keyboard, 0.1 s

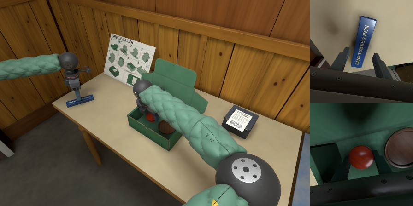R -33 675 616, 13 98 16, 79 0 -62, 54. L -445 642 756, -9 100 -4, 42 0 -91, 56. Base. Camera 697, -2 69 73, 100 2 0

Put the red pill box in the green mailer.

R> d1 z14
